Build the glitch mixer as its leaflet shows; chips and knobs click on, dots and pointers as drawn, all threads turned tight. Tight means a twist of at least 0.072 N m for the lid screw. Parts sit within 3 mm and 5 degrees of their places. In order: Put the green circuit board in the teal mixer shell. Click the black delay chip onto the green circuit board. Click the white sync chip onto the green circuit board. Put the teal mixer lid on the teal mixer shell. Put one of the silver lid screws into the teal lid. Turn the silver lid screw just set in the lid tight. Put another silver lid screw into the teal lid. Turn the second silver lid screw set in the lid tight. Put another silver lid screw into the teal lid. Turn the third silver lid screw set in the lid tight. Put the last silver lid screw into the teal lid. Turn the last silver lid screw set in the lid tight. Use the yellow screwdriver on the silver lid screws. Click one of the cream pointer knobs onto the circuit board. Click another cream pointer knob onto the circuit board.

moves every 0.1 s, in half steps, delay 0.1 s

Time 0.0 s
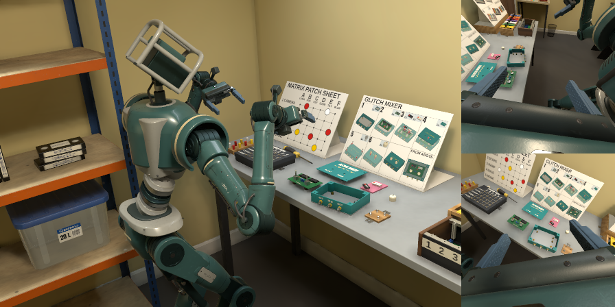C522 R539626603547548574587463468110e501666529 L486630689554541426417515447110e423675742

hold
B501499500
B502495500
B504490499
B506484499
B508480499
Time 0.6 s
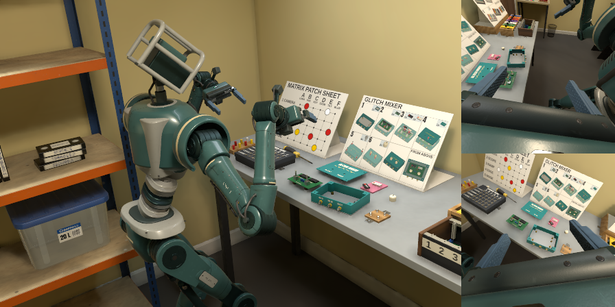C522 R541626602547548574587463468110e503666527 L488630688554540426417515447110e425675740

B509476499
B511472498
B512469498
B513467498
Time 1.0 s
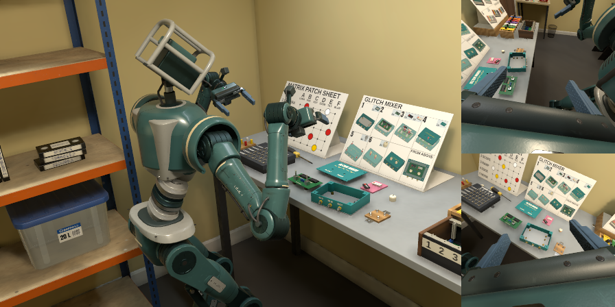C522 R550626595548548573587463468110e511666520 L497630681554540426416515447110e435675734

B514466498
B514465498
B514464498
B514464498
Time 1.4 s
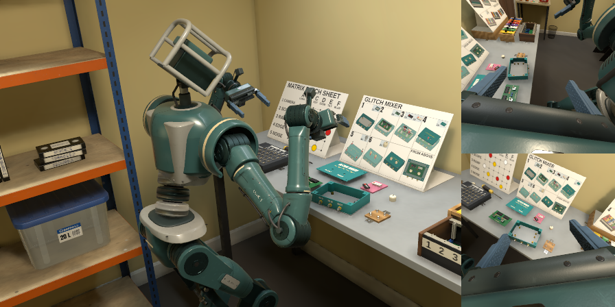C522 R564626585548549573587463467110e524666511 L511630672553541426416514448110e449675725

B514466498
B513468498
B511470498
B510473498
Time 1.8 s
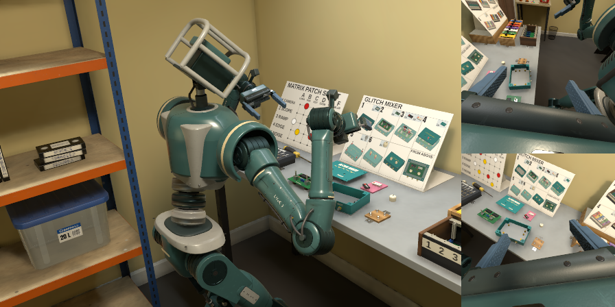C522 R577626575548549573587463467110e537666501 L525630662553541425416514448110e464675715

B509478499
B508482499
B506486499
B503491499
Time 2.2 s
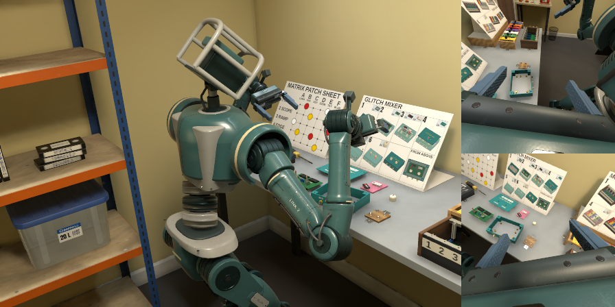C522 R586626568549549573587463466110e546666494 L535630655552541425415514449110e473675709

B501496500
hold
hold
hold
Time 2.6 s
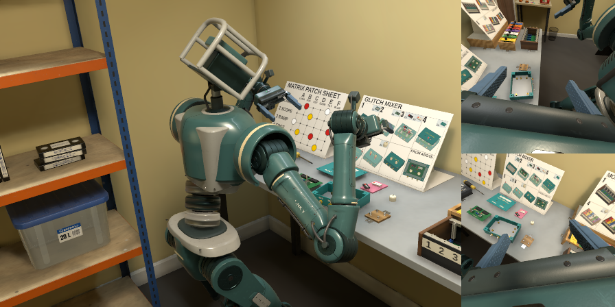C522 R588626566549548573587463466110e548666492 L537630653552541425415515449110e475675707

hold
L514510503500492504490
L531524510500482509500
L551540515501468516500
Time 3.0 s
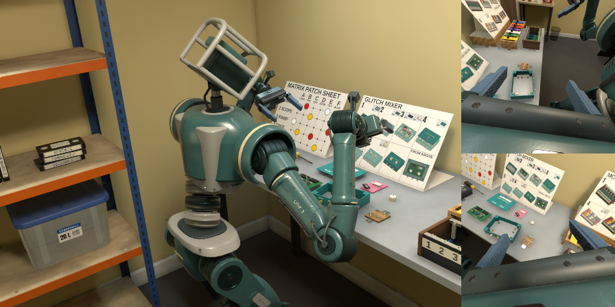C522 R588626566549548573587463466110e548666492 L539632654555542427417513445104e475675707

L566554521500456521500
L567562524502452522500
L558566526501450523500
L551568527501450523500e508510489
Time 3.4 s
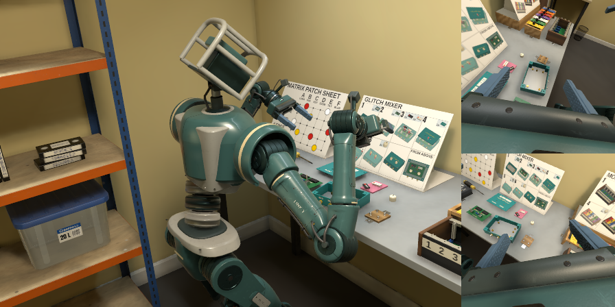C522 R588626566549548572587463466110e548666492 L553644658568551448438502421100e474676707

L542570527501450523500
L530572525501450523500
L520572522501450523500
L509570521501450523500
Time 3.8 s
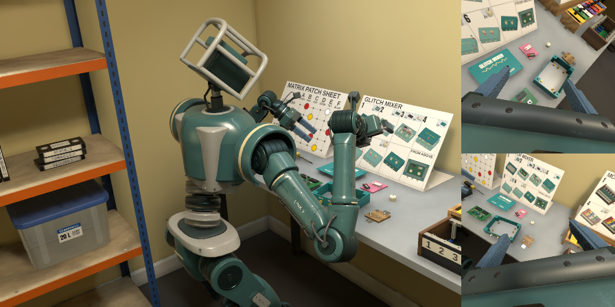C522 R588626566549548572587463466110e548666492 L561659664573564475473494404100e476678704

L499572520500450525500
L487570516500450525500e510506489
L479566514501450523500e507488508
L468562508501450523500e508472520
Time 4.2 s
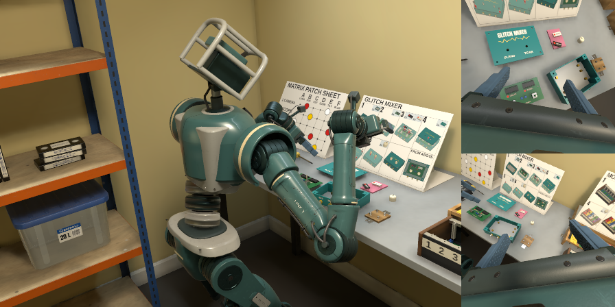C522 R588626566549548572587463466110e548666492 L560675668564577502513492401100e478681701

L460562506500452525500e511468522
L458562503499456522500e509476516
L459562501501462519500e506484510
L470552500501476512500e501488507
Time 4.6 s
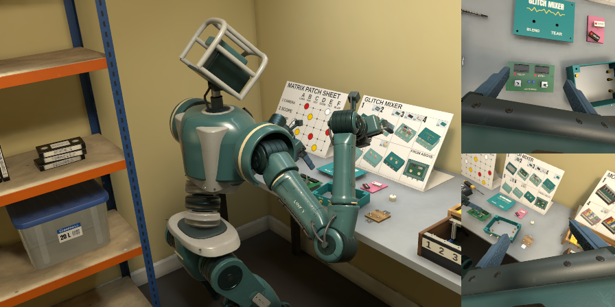C522 R588626566549548573587463466110e548666492 L552689669546586522547498412100e480675705

L487538500499488506500e496488512
L496522500e498492508
hold
hold
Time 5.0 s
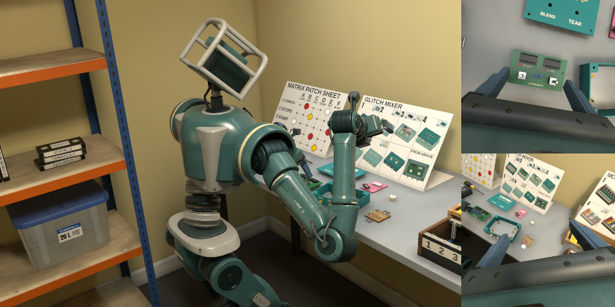C522 R588626566549549572587463466110e548666492 L549696669540588526555500416100e479673707

L500498500500500500500
L500500500
L501508498e502496501
L502518496500498500500e500494504
L501526498e499490506
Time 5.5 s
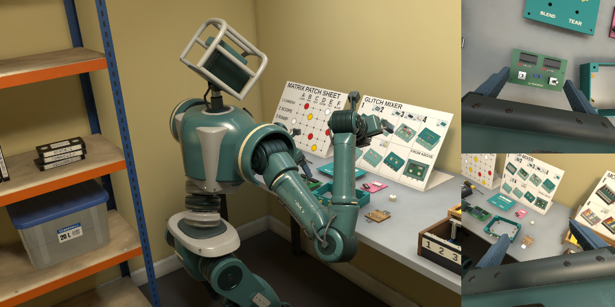C522 R588626566549548573587463466110e548666492 L549697669540588526555500416100e479672708

L501532498e497488510
L500528500e498488508
L500518500e499490506
L500508500e500494504
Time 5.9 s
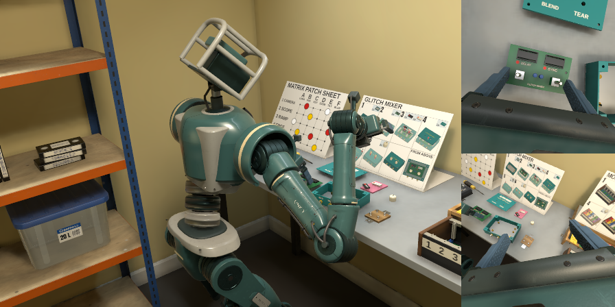C522 R588626566549548573587463466110e548666492 L550703669540588527556500417100e479670709

hold
hold
L500500500500500500460
L500500500500500500460
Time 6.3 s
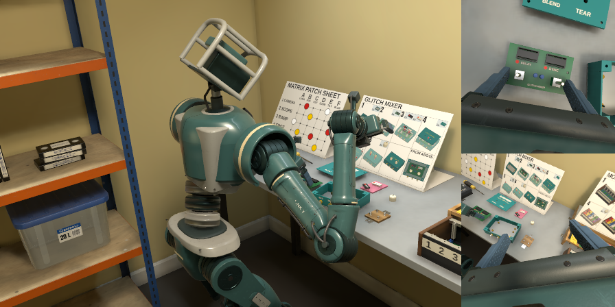C522 R588626566549548573587463466110e548666492 L550704669540588527556500417100e479669710

L500500500500500500460
L500500500500500500460
L500500500500500500460
L500500500500500500490
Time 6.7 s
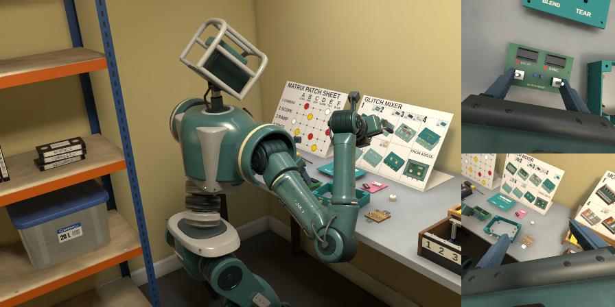C522 R588626566549548573587463466110e548666492 L550704669540588527556500417081e479669710

L500500500500500500490
L500500500500500500490
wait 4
L501484498e511482506
L503468495e524462510
L513456480499498502500e545452506
L524452463499494502500e568448491
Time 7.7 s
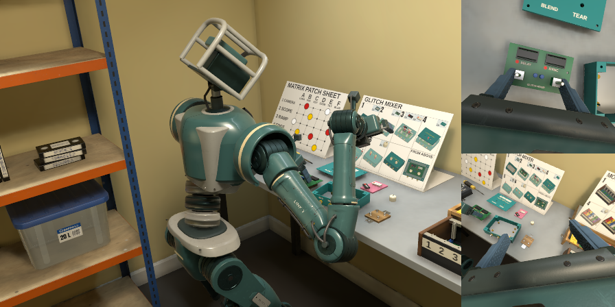C522 R588626566549548573587463466110e548666492 L550700669540588527556500417081e481665711

L537468443500492500500e587446473
L548486426500492500500e598444457
L552494419500492500500e594452441
L553498417498490499500e587456430
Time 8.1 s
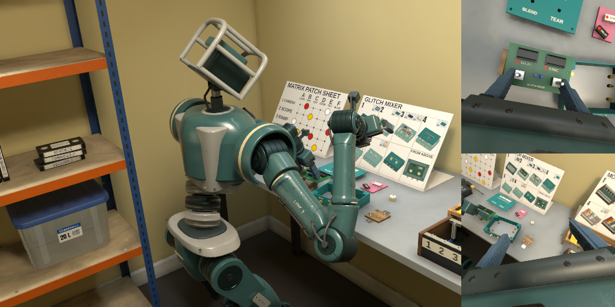C522 R588626566549549572587463466110e548666492 L558693656538588529560500420081e500654705

L553500417498490499500e575472422
L553500417500492500500
L550502422500494500500
L543504432499494497500
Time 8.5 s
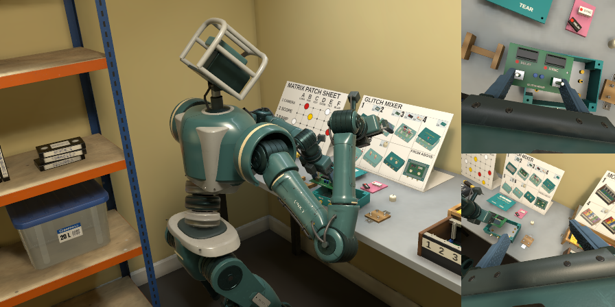C522 R588626566549549572587463466110e548666492 L569693638535588531566500425081e517648688

L530508452499496497500
L517510473
hold
L502500496
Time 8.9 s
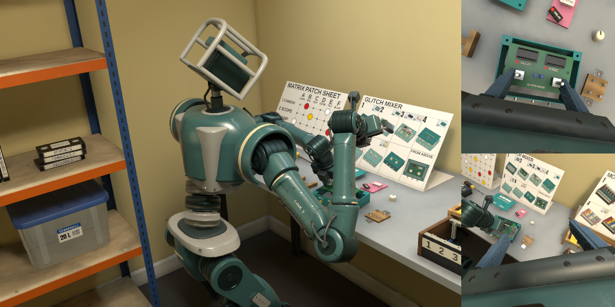C522 R588626566549549572587463466110e548666492 L576695627535588532568500427081e523648676

hold
L500500500
hold
L499504502500498500500
L498510499502496501500
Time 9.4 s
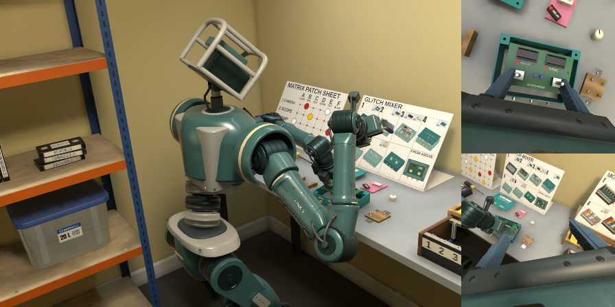C522 R588626566549548573587463466110e548666492 L577695626535588532568500427081e523649675

L496520498503496499500
L496526498
L498528499
L500528500
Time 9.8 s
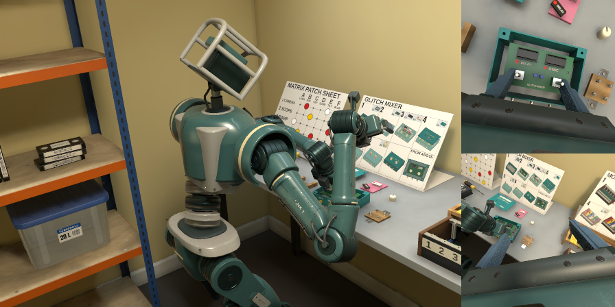C522 R588626566549548573587463466110e548666492 L576700626534588534570500429081e523651674

L498522499
L498516499
L500512500
L500508500
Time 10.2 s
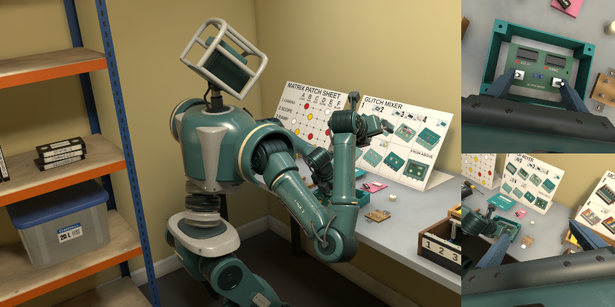C522 R588626566549548573587463466110e548666492 L576705626534588534570500429081e522653674

hold
hold
L500506500500500500517
hold
hold
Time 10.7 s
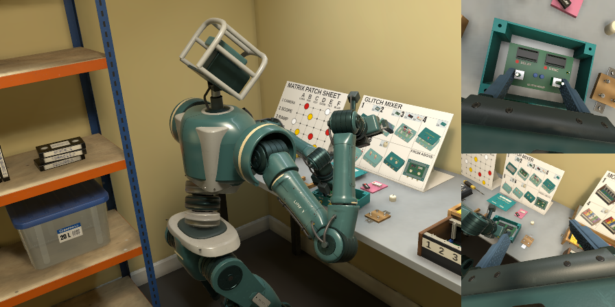C522 R588626566549548573587463466110e548666492 L576705626534588534570500429087e522653674

hold
hold
hold
L500490500
L500474500
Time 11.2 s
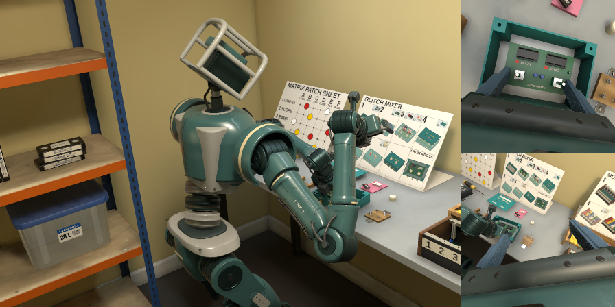C522 R588626566549548573587463466110e548666492 L576705626535588534570500429098e522653674

L501452503
L502432505e510454507
L500434521502500501500e508438520
L501452546502502501500
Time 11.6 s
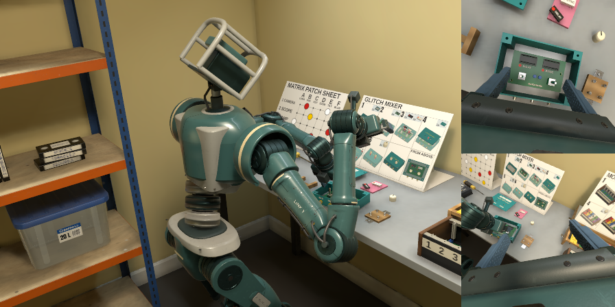C522 R588626566549548573587463466110e548666492 L576693627535587534570500428098e523648675

L501474571502504501460
L502490590504504502460
L501500600504506502460
L501502605504506502460
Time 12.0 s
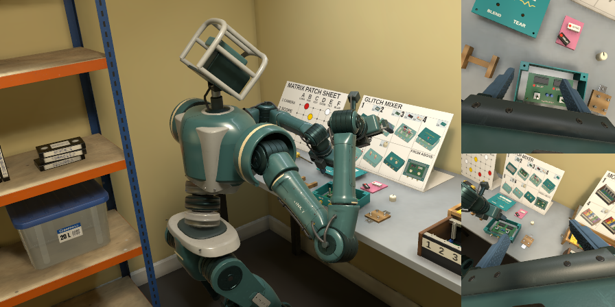C522 R588626566549548573587463466110e548666492 L576688644535587535568502426080e519641687

L501500605504506502464
L502500603504506502500
L499502604504506502500
L499502604504506502500
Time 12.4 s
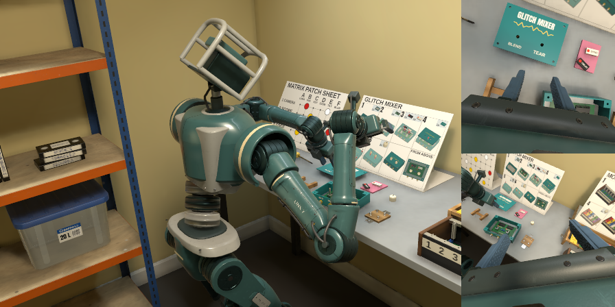C522 R588626566549548573587463466110e548666492 L577688667536587535564505423044e508639702

L501500605504506502500
L501500605504506502500
L500502602504506500500
L500504602504506500500
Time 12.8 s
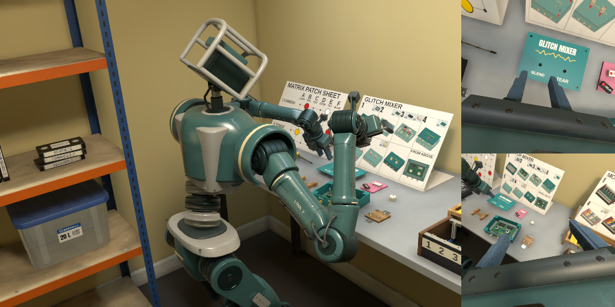C522 R588626566549548573587463466110e548666492 L577688690536586535560508420040e497638712

L500514595504506502500
L501532584502506501500
L500538564502504501500
L498534542502502501500
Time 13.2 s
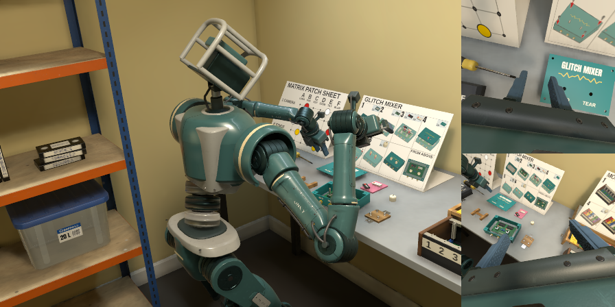C522 R588626566549548573587463466110e548666492 L577693710537586535556510418040e488639717

L500520521503502499500
L501508507
hold
hold
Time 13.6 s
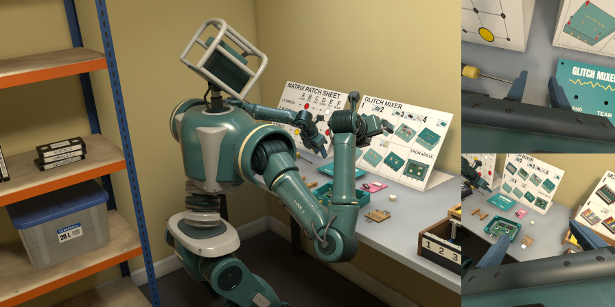C522 R588626566549548573587463466110e548666492 L577697714537586536555511417040e486641718

hold
R503502499501500503500
R509504500503502506500
R512508502506504510500e502510508
R517512502509506514500e506514514
R523514503509508516500e508516515 L500502500
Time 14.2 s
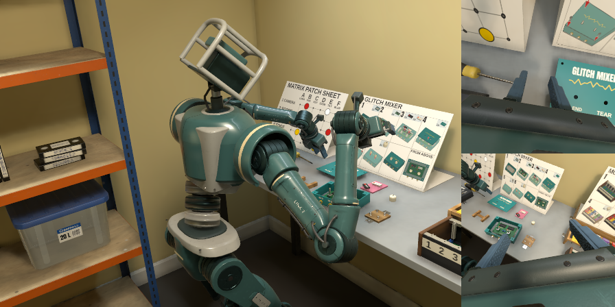C522 R590627566548549573588468464110e548667493 L577697714537585536555511417040e486640718

R528520506512510520500e509518518
R532524508512510524500e510520519
R535528512513512527500e513520523
R538534518514512530500e515522528
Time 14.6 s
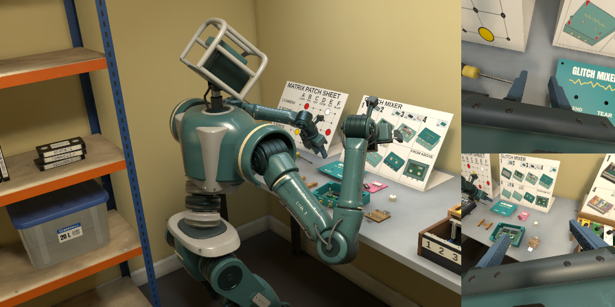C522 R596631567545550574588485456110e550671497 L577697714537586536555511417040e486641718

R540540523514512534500e516524533
R540546530513514536500e519524537
R539552541512514538500e521524541
R536558551510512541500e523524546
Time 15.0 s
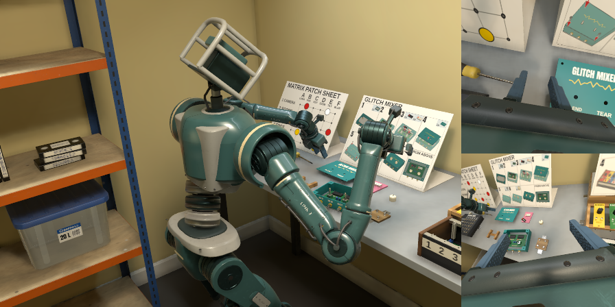C522 R605640572540553575584513447110e554676504 L577697714537585536555511417040e486640718

R533560558507512542500e526520550
R528562567504512540500e527518553
R522564575500512538500e528516558
R514564584496510538500e529512561
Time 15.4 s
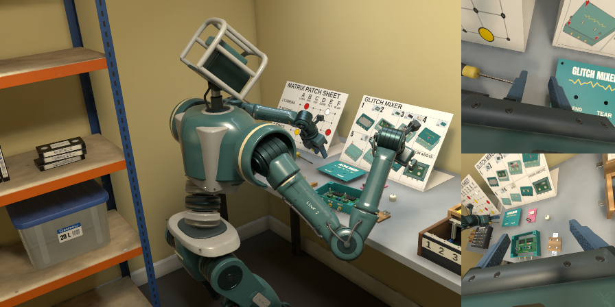C522 R612654585529560575570540441110e560680515 L577697714537585536555511417040e486640718

R508564592492510536500e531506562
R500564595488510535500e530504563
R492562596484510530500e529500565
R489558594481510524500e529494565
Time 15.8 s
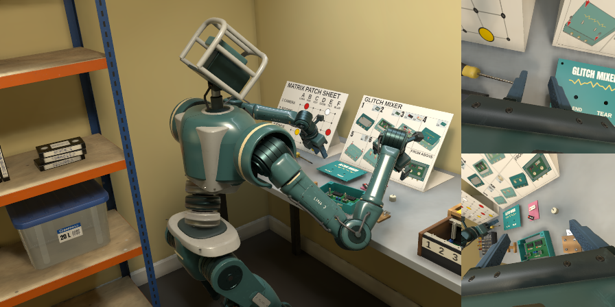C522 R614668605516571569550554433110e566682529 L577697714537585536555511417040e486640718

R483554593479512518500e526490566
R479550586476512515500e524486565
R478548579475512509500e525480563
R480544573474512502500e523478560
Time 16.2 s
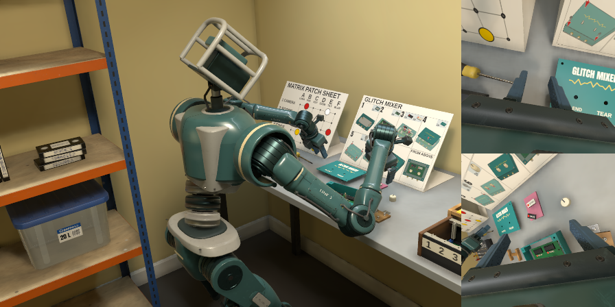C522 R611681625510583555536548420110e573680544 L577697714537585536555511417040e486640718

R481538567474512498500e521476559
R483532557476512494500e517472557
R488528548478514491500e514472550
R492522541480514487500e513472548
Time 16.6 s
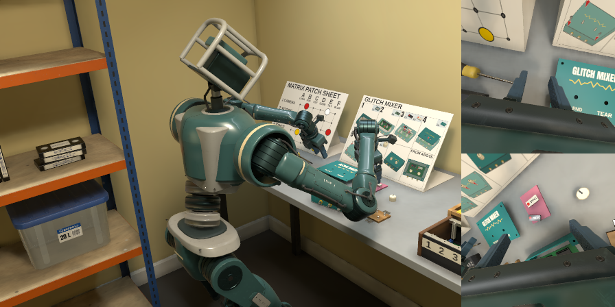C522 R608690639515592535527531409110e577674557 L577697714537586536555511417040e486640718

R498518533482512483500e512472542
R501512528483512482500e509472539
R503508524485512481500e506474535
R506506519488510480500e505476530
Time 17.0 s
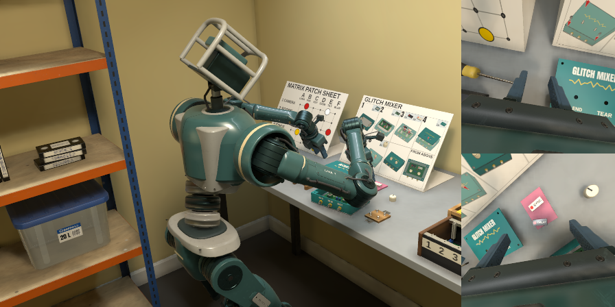C522 R608694647530594519520513403110e580668567 L577697714537585536555511417040e486641718

R506502514491508484500e505478525
R508500511492508485500e503482520
R507500508494506486500e502486517
R506498506497504489500e501490512
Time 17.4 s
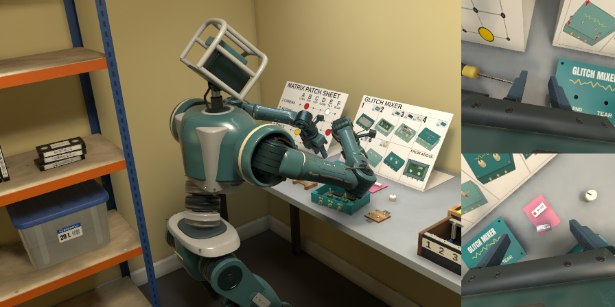C522 R609694650543590508513503401110e581663573 L577697714537586536555511417040e486641718

R504498505498502495500e501492507
R503498504499502497500
hold
R500500500
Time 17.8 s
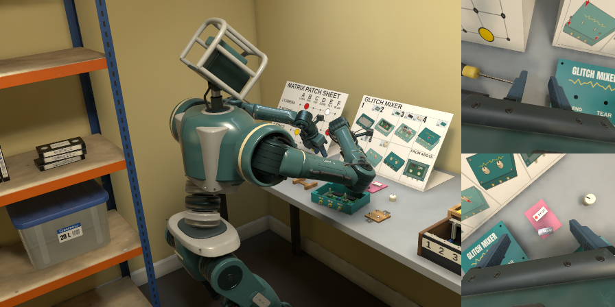C522 R611694651548587505511500401110e581661575 L577697714537585536555511417040e486640718

hold
hold
R498516499500498500460e503498495
R498530499500498500460e506492492
R500522500500500500460
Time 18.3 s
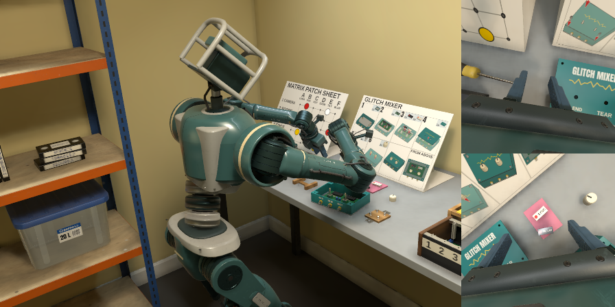C522 R610696651549587506512500401100e581661575 L577697714537585536555511417040e486640718

R500506500500500500460
R498500499500500500463
hold
hold
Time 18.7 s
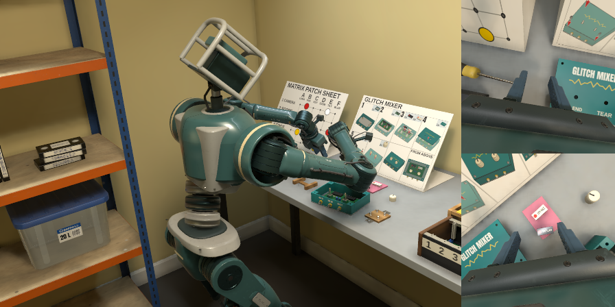C522 R610698651549587506511500401064e582660574 L577697714537585536555511417040e486640718

hold
hold
R501508498
R505516496500502500500
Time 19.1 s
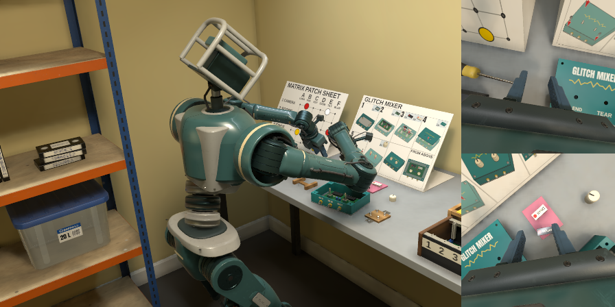C522 R610698651549587506511500401050e582660574 L577697714537585536555511417040e486640718

R506524492499504502500
R507530490
R507532490500502500500
R504530493
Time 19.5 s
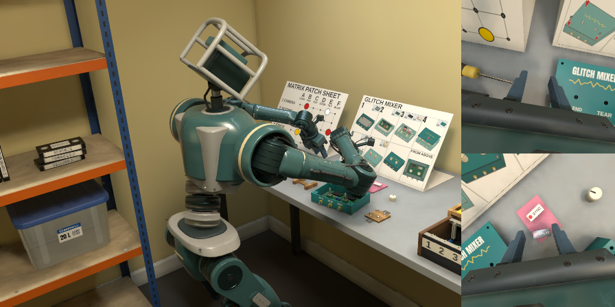C522 R612704649548588504509500400050e581662573 L577697714537585536555511417040e486640718

R502520496500502500500
R501510498
R499504502
hold
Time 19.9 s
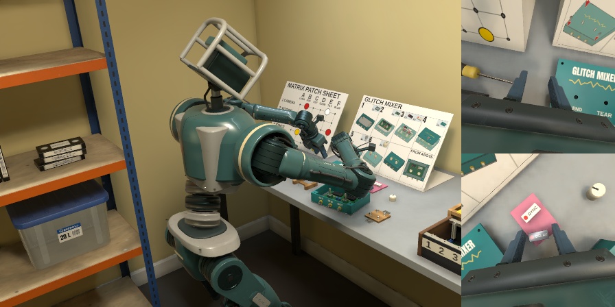C522 R612708648548587504508500400050e581664572 L577697714537585536555511417040e486640718

hold
R500500500500500500460
R500500500500500500460
R500500500500500500460
R500500500500500500461
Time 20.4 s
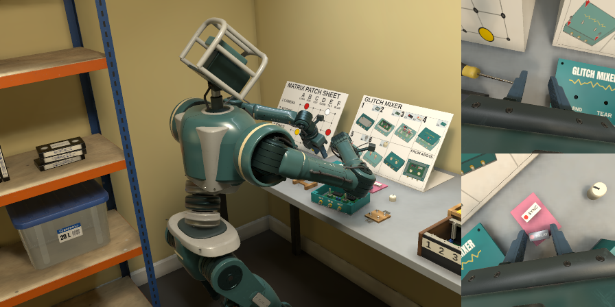C522 R612708648548587504508500400039e581664572 L577697714537585536555511417040e486640718

hold
hold
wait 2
R498484499500498500500
R495466497500494500500
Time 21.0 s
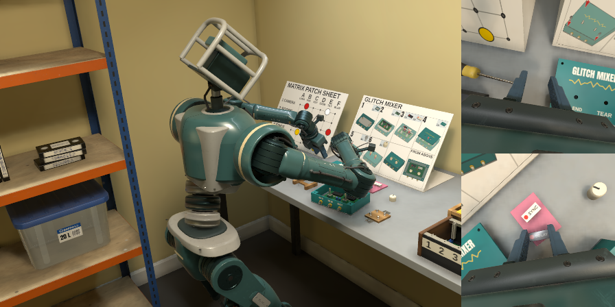C522 R612708648548587504508500400035e581664572 L577697714537586536555511417040e486640718

R485450494500482500500
R470444489501470498500
R450456478500460500500
R432474471500454500500
